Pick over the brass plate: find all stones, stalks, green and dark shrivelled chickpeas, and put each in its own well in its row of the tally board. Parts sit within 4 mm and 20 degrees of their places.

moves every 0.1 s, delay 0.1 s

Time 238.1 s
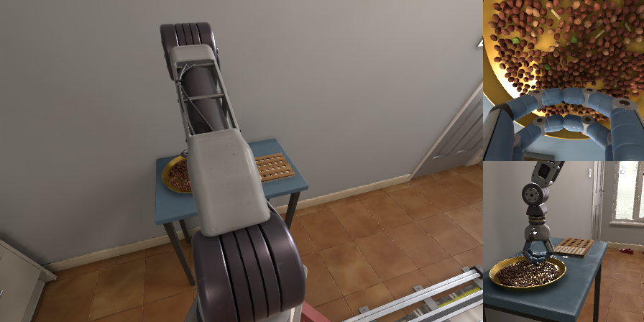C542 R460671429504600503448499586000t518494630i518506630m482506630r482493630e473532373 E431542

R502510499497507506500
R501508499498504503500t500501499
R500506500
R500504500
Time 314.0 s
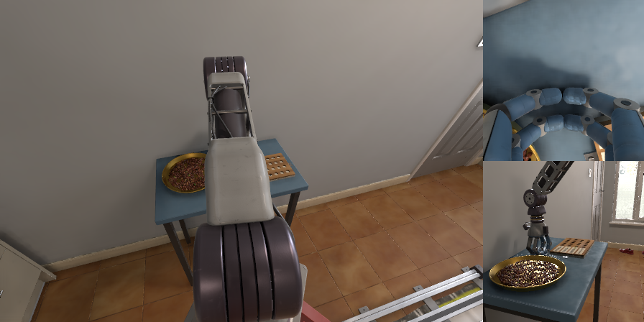C542 R485676449501600495600499500001t518491630i518508630m482506630r482493630e491550383 E431542

hold
R503494500500499500500
R508487500500498500500
R517482500500497500500
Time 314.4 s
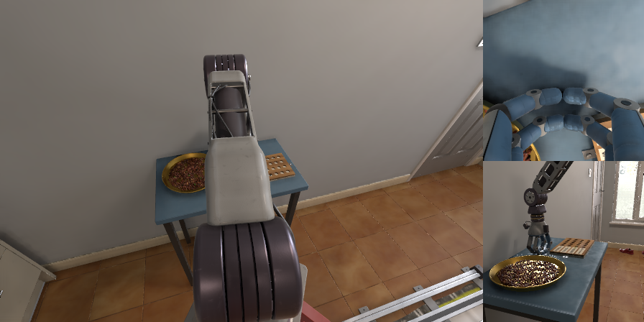C542 R485676449501600494600499501001t518491630i518508630m482506630r482493630e491549383 E431542

R526481499500496500500
R536483499500495500500
R543485499500495500500
R546490498499495500500
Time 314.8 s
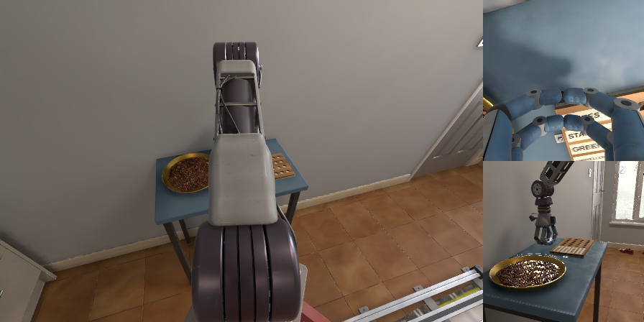C542 R496668449501600495600499506001t518491630i518508630m482506630r482493630e497542381 E431542

R547494498499495500500
R548498499500496500500
R548500499500496499500
R547503499500495499500
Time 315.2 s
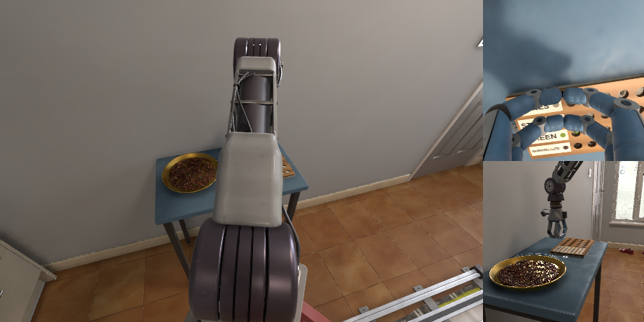C542 R519665448501600495599500514001t518491630i518508630m482506630r482493630e510539380 E431542

R546506498500495500500
R546509498500495500500
R543511499500495499500
R534512499500496499500
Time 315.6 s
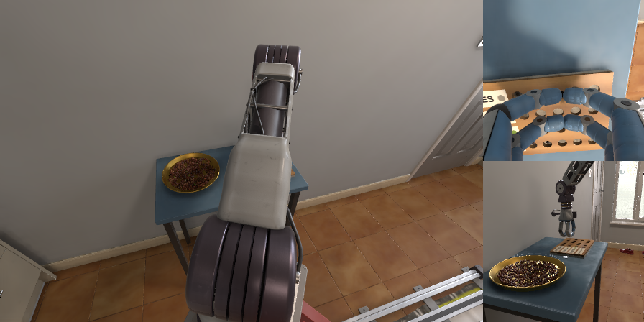C542 R540668447502600495598500522001t518491630i518508630m482506630r482493630e521543380 E431542

R524513499500497500500
R514511499
R506507500
R501503500
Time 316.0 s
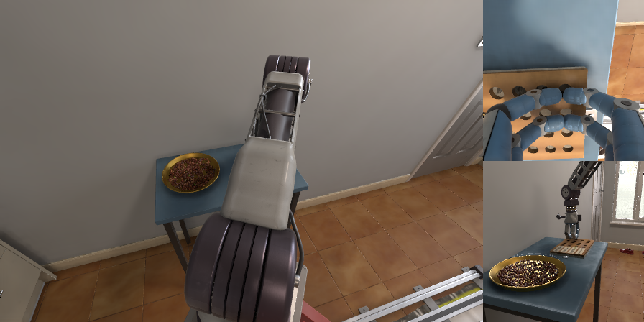C542 R549673446502600494597500525001t518491630i518508630m482506630r482493630e528549380 E431542

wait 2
R500500500
hold
R500501501
R501502501
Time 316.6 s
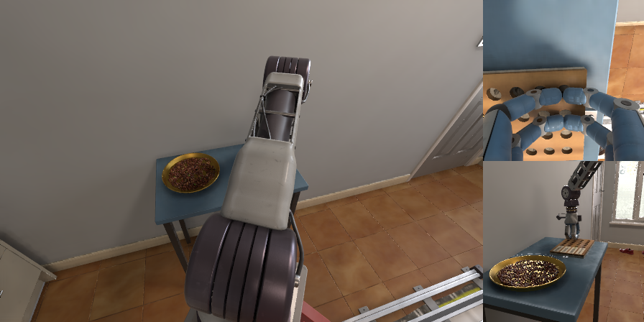C542 R549673446502600495597499525001t518491630i518508630m482506630r482493630e528549380 E431542

hold
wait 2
Rt500501499i500498499m500499499r500501499
Rt500501500i500499500m500499500r500501500
Rt500499500i500501500m500501500r500499500
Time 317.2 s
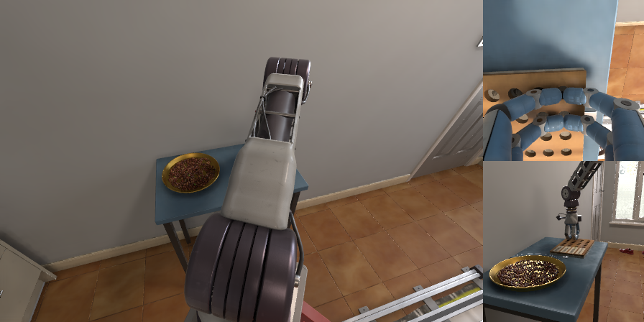C542 R549674447502600495597500525001t518491630i518508630m482506630r482493630e528550380 E431542

hold
Rt500498500i500502500m500502500r500498500
Ri500502500m500503500r500498500
R500499500i500502500m500503500r500498500
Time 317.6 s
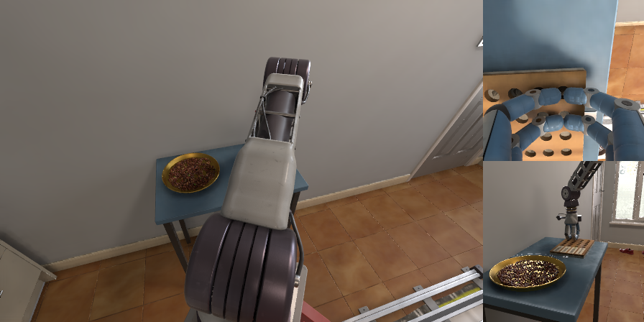C542 R549674447502600495597500525003t518490630i518509630m482507630r482492630e528550380 E431542

R500496500r500498500
R500493500
R500490500
R500491500
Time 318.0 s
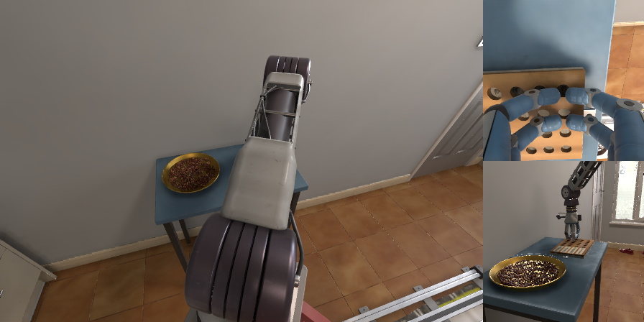C542 R549672447502600495597499525005t518489630i518510630m482510630r482490630e528549380 E431542

hold
hold
hold
R494497499500497500500t500501499i500499499m500498499r500502499
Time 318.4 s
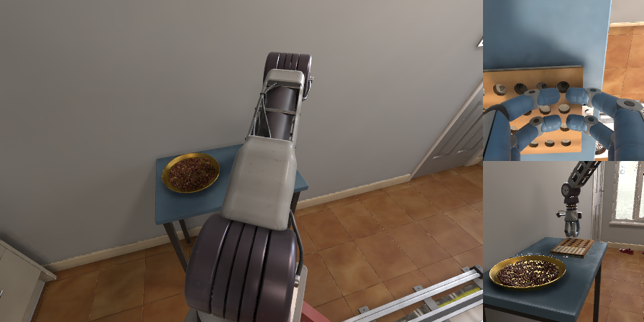C542 R549670447502600495597499525006t518489630i518510630m482510630r482489630e528547379 E431542

R488493498499494500500t500503499i500495498m500495498r500505498
R479491496499491499500t500501500i500499500m500499500r500501500
R470492494499489499500t500500501m500501501r500499501
R460493492498487500500
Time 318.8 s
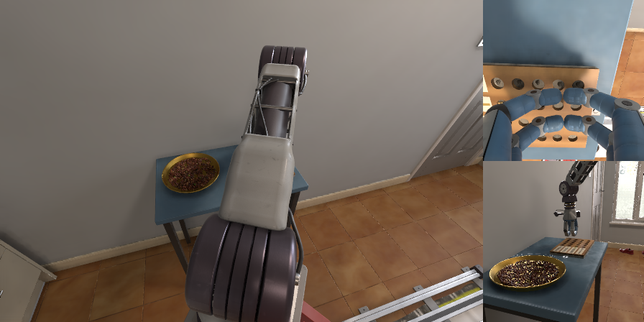C542 R542667445503600494594499535001t518491630i518508629m482508630r482492629e525544379 E431542

R453495490498487500500
R450496490498487499500i500501501
R451497490498487499500
R451499490498487499500
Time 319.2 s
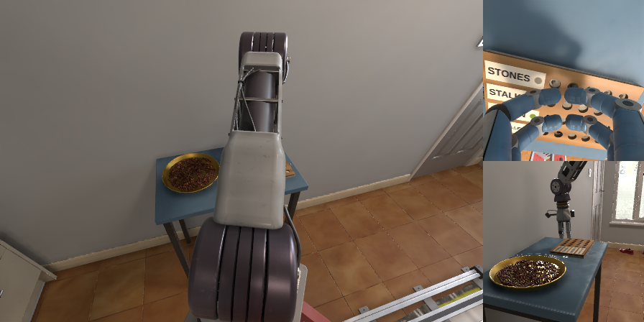C542 R522665441506600492585499553003t518490630i518509630m482509631r482490630e513537379 E431542

R450499491499487499500
R450500491498487499500
R451501490498487499500
R450501490499487499500
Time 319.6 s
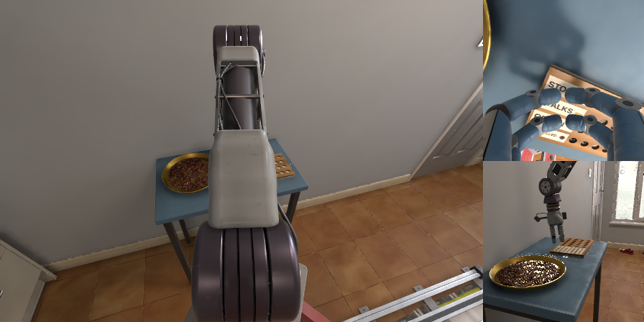C542 R500665437509599491572499569004t518490630i518510631m482510631r482490630e499533378 E431542

R450502490499487499500
R450502491499487499500
R450503491498487499500
R450504491498487499500
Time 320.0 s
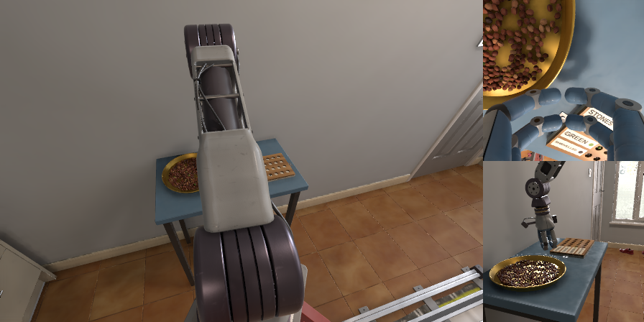C542 R478665433513599492557499582004t518490630i518510631m482510631r482490630e484532376 E431542

R450505491499487499500
R450505491499487499500
R451506491499487499500
R456506492500489499500
